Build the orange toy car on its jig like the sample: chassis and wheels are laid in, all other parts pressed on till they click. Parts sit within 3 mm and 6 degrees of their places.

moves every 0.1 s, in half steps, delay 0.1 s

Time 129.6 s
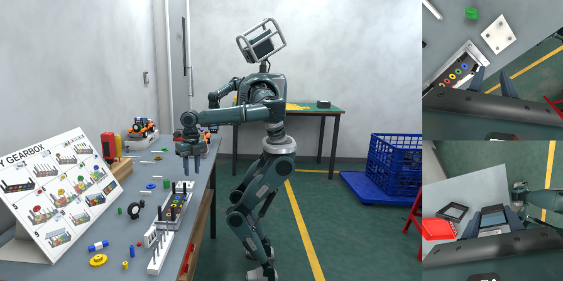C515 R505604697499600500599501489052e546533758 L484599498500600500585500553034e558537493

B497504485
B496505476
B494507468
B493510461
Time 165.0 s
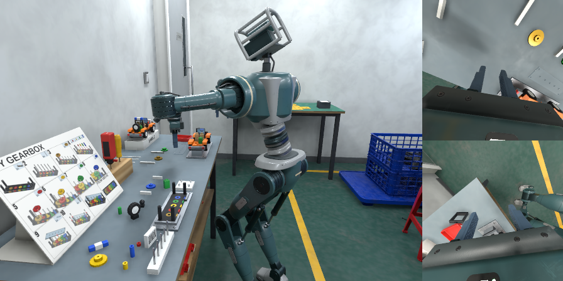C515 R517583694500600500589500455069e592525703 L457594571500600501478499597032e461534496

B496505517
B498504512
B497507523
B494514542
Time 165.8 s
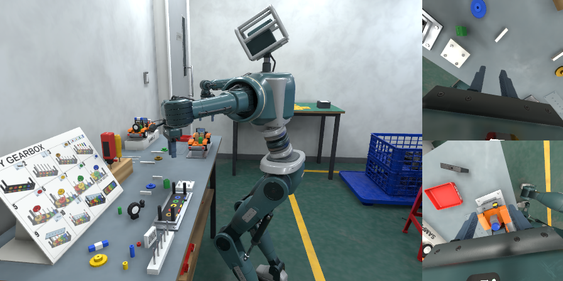C515 R491583667500600500597500476069e562525693 L459595534500600501457499590032e480534461

B494513537
B497506518
hold
hold
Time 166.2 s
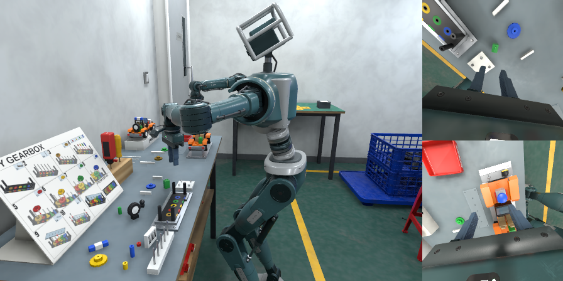C515 R480583651500600501599500487069e546525684 L463595514499600501447499585032e493534445

hold
hold
hold
hold
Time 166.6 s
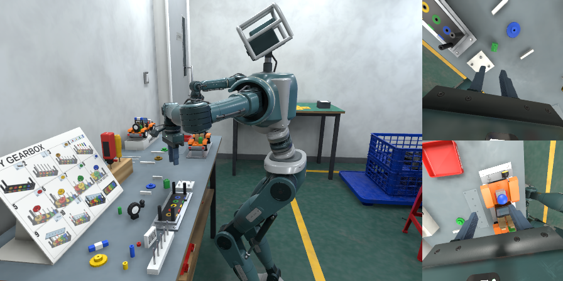C515 R480583651500600500599500487069e547525685 L463594515500600501447499585032e492534446

R501496520500506500500 L490512492
R501494545500514500500 L480526485
R498506575500524500500 L469546477
R499526595500530500500 L466558473
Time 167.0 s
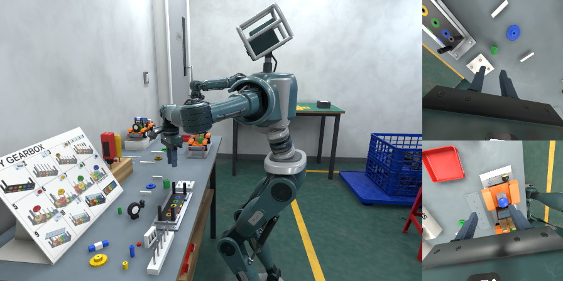C515 R480582656500600500598500482069e549525685 L461597513500600501447499585032e493534445

R501536607500534500500 L474554478
R501536607500534500500 L485536489
R501536607500534500500 L493518496
R501538607502534500500
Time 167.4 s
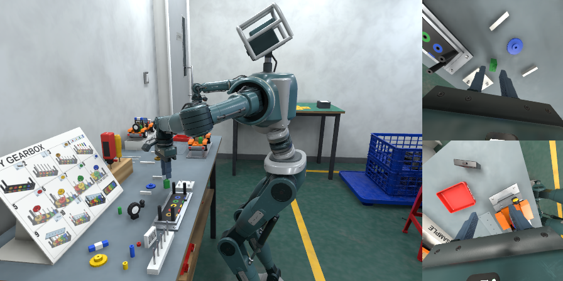C515 R480588677500600500592500460069e554528688 L456607509500600501447499585032e493536445

R502536605502534500500 L500500500
R501534593500530500500
R500532564500520502500
R498532533502510501500
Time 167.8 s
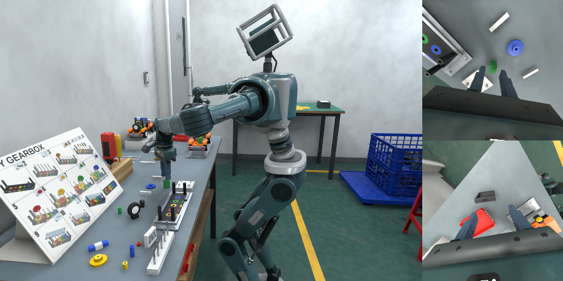C515 R480596698501600499579499439069e553532688 L456608509500600501447499585032e493536445

R499520511502504500500
hold
hold
hold
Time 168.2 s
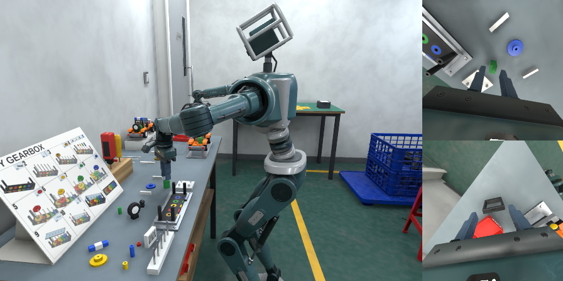C515 R480600703501600500576499435069e552534687 L456608509500600501447499585032e493536445

hold
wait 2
R502520500500500502500e504500501 L500512500500498500500
R504542499501502504500 L500524502500494500500
R504554499 L500530502
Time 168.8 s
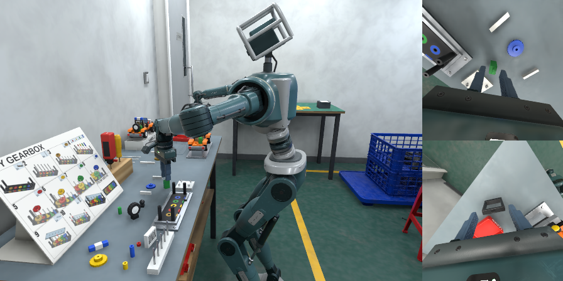C515 R480603703500600500576501435069e552534687 L456610509500600501446499584032e493536446

R500552500 L500528500
R500542500 L500526500
R500528500 L500520500
R500514500 L500512500
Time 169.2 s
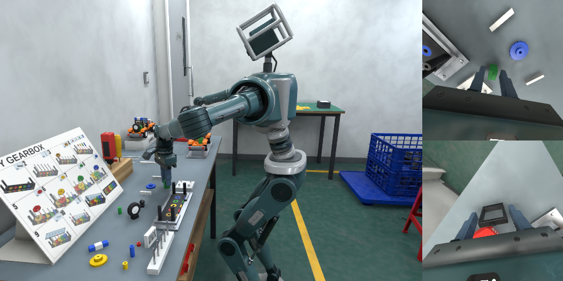C515 R480613703499600500576501435069e552538687 L456615509500600501444499583032e491538447

hold
hold
R500500500500500500460 L500498500498500500468
R500500500500500500460
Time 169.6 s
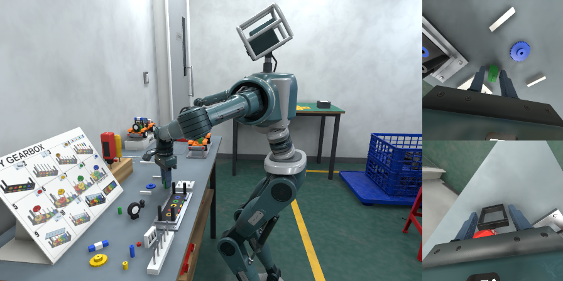C515 R480614703499600501576501435069e551539686 L456616509500600500444499583031e491539447

R500500500500500500460 L500500500500500500500
R500500500500500500460
R500500500500500500490
R500500500500500500490
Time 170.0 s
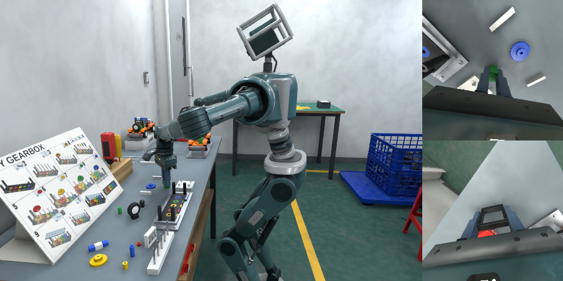C515 R480614703499600501576501435051e551539686 L456616509499600500444500583015e491538447

R500500500500500500490
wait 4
R500476500 L501476506
R500454500 L504454517500504500500
R500448500 L510450547500510500500
R500460500 L516460579500514500500
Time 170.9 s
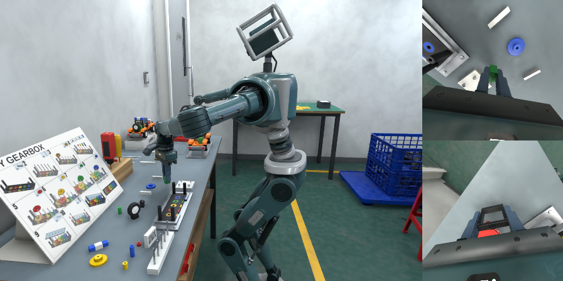C515 R480608703499600501576502435051e552537687 L456610512499600500446499584015e491538447

R498478500 L521470598500518500500e439500559
L522474602500518500500
R500500500 L524476603500518500500
L524478601500518500500
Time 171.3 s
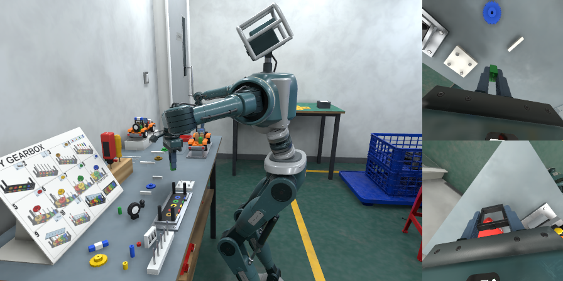C515 R480604703499600501576501435051e553535687 L460604532499600500457500590015e480538458

L522480602500520500500
L522478602502520500500
L522478602502518500500
L524478601500518500500e464492602
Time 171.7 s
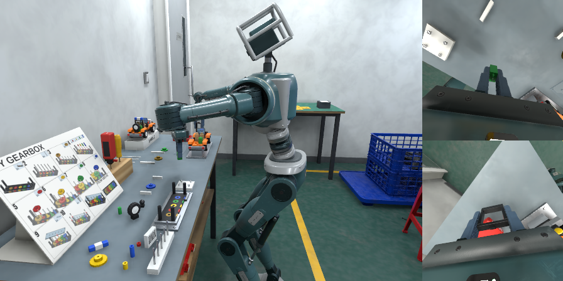C515 R480604703499600501576501435051e553535687 L465599553499600500470500595015e468539476

L522478602500518500500
L522478602500518500500
L521478600502518500500
L522478602502518501500
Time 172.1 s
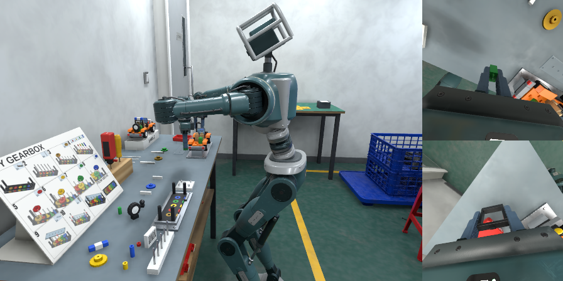C515 R480604703499600501576501435051e553535687 L470594575499600499483500598015e462538498

L524478603500520502500
L524478601500520502500
L522478602502518500500
L522478602502518500500
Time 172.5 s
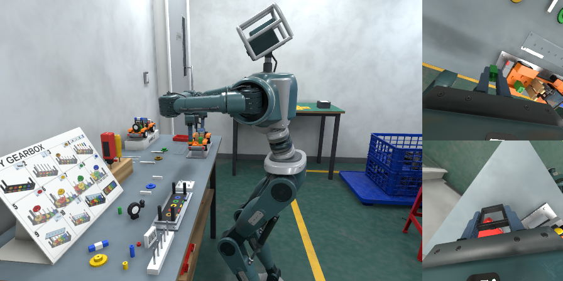C515 R480604703499600501576501435051e553535687 L475590597499600500497500600015e462536520

L521480598500518500500
L518484588500516502500
L511498561502510501500
L506512533502506501500
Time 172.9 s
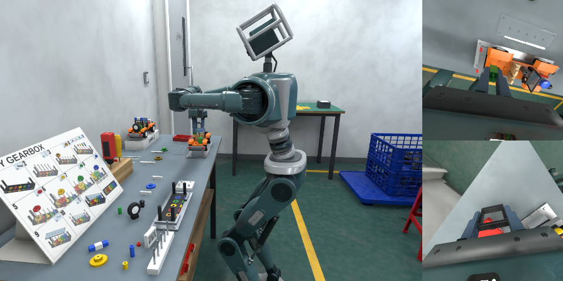C515 R480604703499600501576501435051e553535687 L479586616499600500509501600015e468534540

L501514512
hold
hold
hold
hold
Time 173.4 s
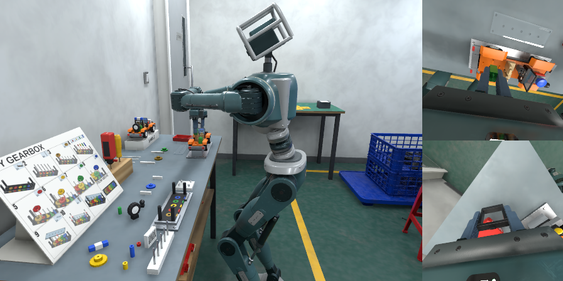C515 R480604703499600501576501435051e553535687 L479588619499600500510500599015e470535544

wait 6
L500516500
L499530502
L499540502500502500500
L500540502
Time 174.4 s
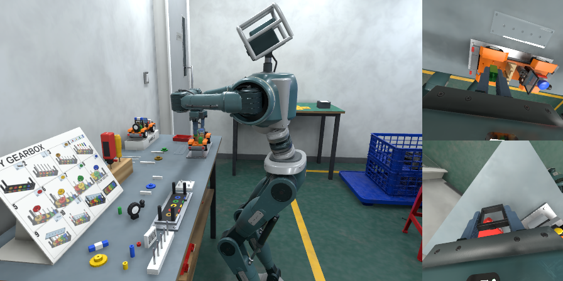C515 R480604703499600501576501435051e553535687 L479591619499600500510500599015e471536544

L500536500
L500528500
L500518500
L500512500
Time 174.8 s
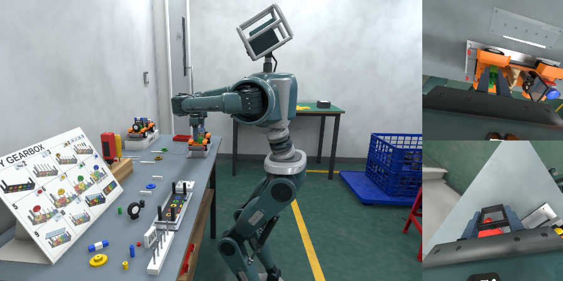C515 R480604703499600501576501435051e553535687 L479598619499600500511500599015e471540545

L500508500
L500506500
L500506500
L500506500
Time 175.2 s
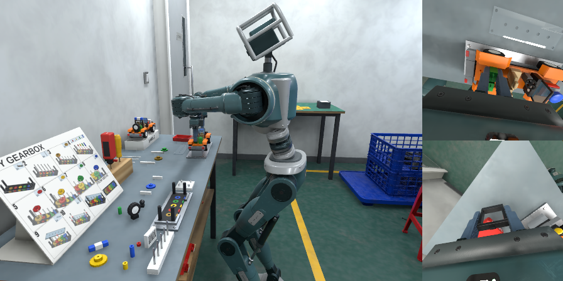C515 R480604703499600501576501435051e553535687 L479600619499600500511500599015e471541545

hold
hold
L500512500
L500518500
L500526500
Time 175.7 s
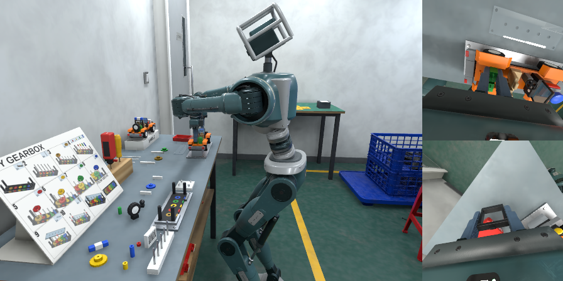C515 R480604703499600501576501435051e553535687 L479601619499600500511500599015e471541545

L500532500
L500534500
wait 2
L500532500
L500520500
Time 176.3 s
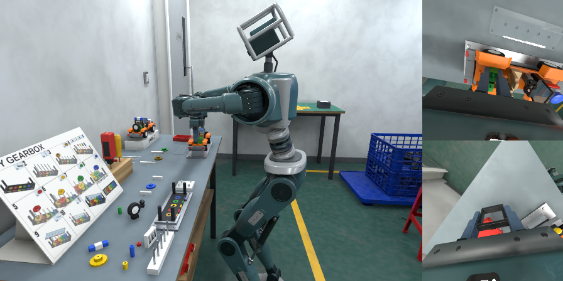C515 R480604702499600501576502435051e553535687 L479601619499600501511500599015e471541545

L500508500
L500506500
hold
hold
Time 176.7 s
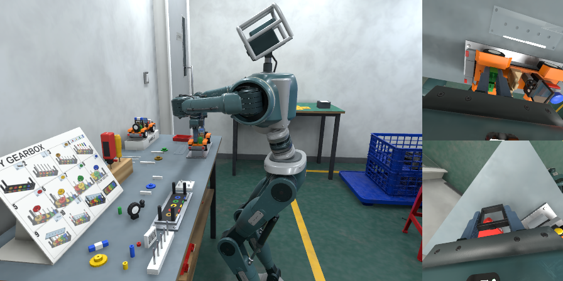C515 R480604703499600501576501435051e553535687 L479601619499600500511500599015e471541545

hold
L500498500
L500492500
L500490500
hold
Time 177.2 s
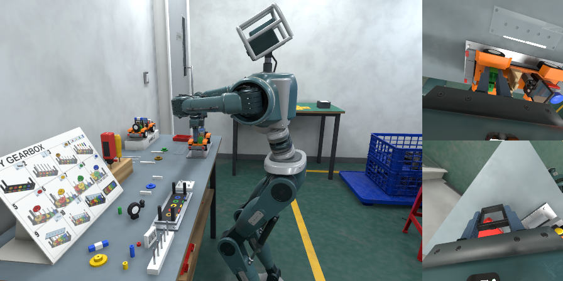C515 R480604703499600500576501435051e553535687 L479600619499600500511500599015e471541545

hold
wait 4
L500502500
L500504500
L500506500
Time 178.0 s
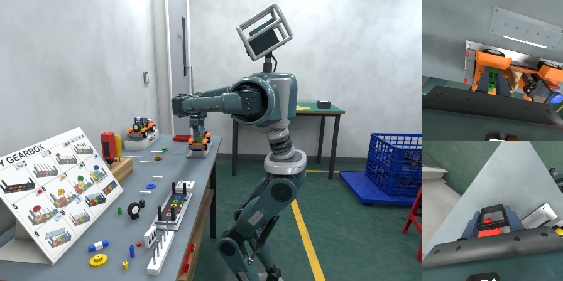C515 R480604703499600501576501435051e553535687 L479600619498600500511500599015e471540545

L500506500
hold
hold
hold
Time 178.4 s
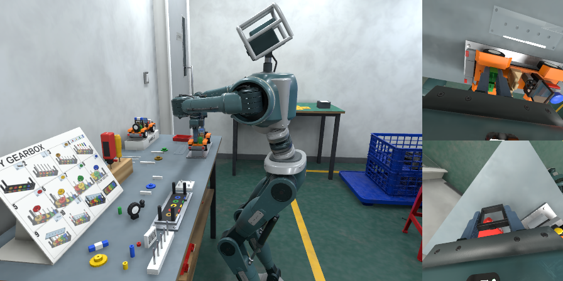C515 R480604703499600501576501435051e553535687 L479601619499600500511500599015e471541545

L500502500500500502510
L500502500500500502506
hold
L500500500500500500500
R499486496 L500486500
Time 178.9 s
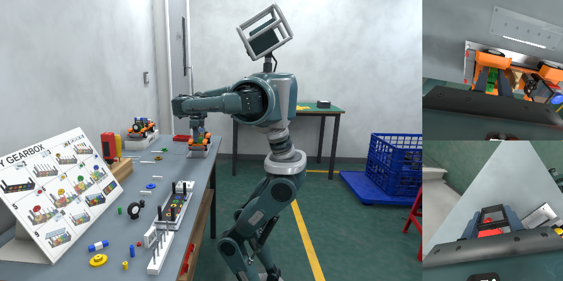C515 R480604703499600501576501435051e553535687 L479601619498600500511500599021e471541545

R500462492500498500500 L500460500
R501446471500492500500 L500430500
R503442439500486498500 L500406500
R505448414500482498500 L495412481500502500540
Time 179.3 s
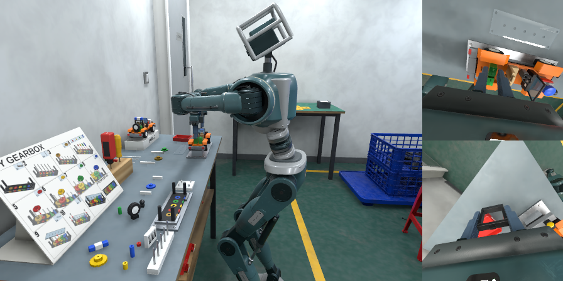C515 R480597700499600501577501437051e554532688 L479593619498600500511500599021e471537545

R506456402500480498500 L486442444500506500540
R504462396498478499500e498478499 L478478413498508499540
R502464394498476499500 L474500399500510498500
R504468396500476498500 L473512395500510498500
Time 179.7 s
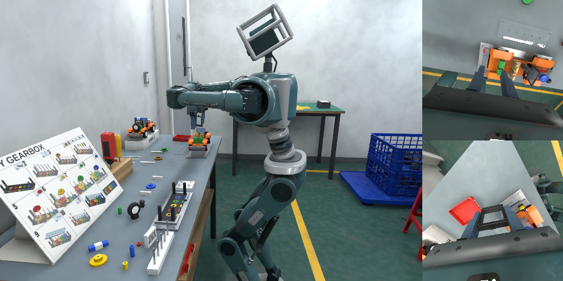C515 R481588681499600500586501448051e556528688 L477580609498600500515500599039e466531535

R505468398500478498500 L473516393500512500500
R505470398498478500500 L473514395498512500500
R504476396498478500500 L473514395498510500500
R504484394500476498500 L475514395498510499500
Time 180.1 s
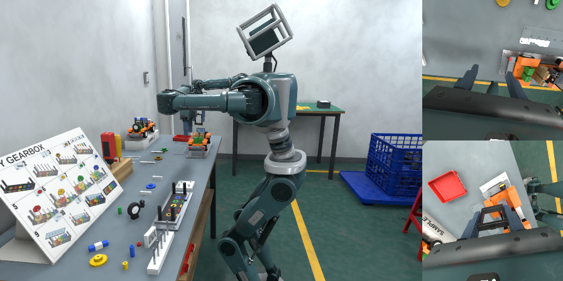C515 R482581661500600500592500462051e552525687 L472582590498600501522499598061e461533512

R503492392500476498500e450488475 L475514395500512498500
R504498394500476498500e450488474 L473514393500512498500
R505502398500478500500e449490470 L473514393500510500500
R503510421500482500500 L473514395498510500500
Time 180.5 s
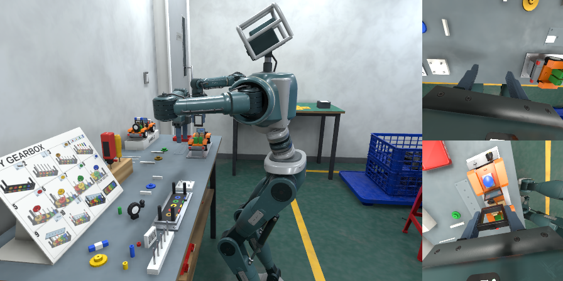C515 R483579639501600500598499478051e542523682 L466585567499600501530500595061e464534489

R503522454 L473512395498512500500
R501522481498496500500 L474512397500512500500
R501514496 L474512397500510500500
L473514395500510500500
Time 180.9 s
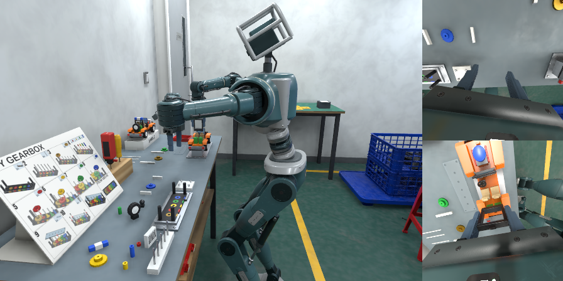C515 R484582625501600501599499489051e536523678 L460588542499600501538500592061e472535468

L473512395498510500500
L473512395498512500500
L473514393500512500500
L473514395500510500500
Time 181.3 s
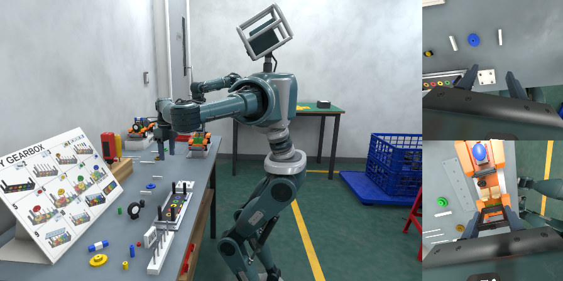C515 R484583625500600500599500489051e536524678 L455591523499600500544500590061e486535451

L471512394500510500500
L471512396498512500500
L473514395498512500500
L473514395500512500500
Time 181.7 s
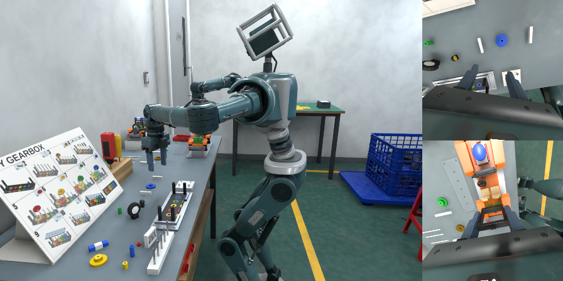C515 R484583625500600500599500489051e536524678 L450594500499600501551500586061e499533441

L473512393500512500500
L473512395498512500500
L473514395498510500500
L474514399500510500500
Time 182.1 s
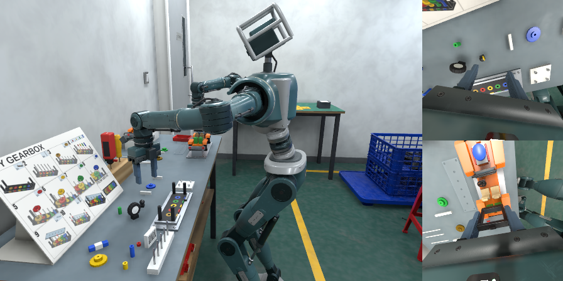C515 R484583625500600500599500489051e536524678 L444597475500600500559500580061e508532437

L475514401500510500500
L480518421498508500500
L488524453498506500500
L495522481
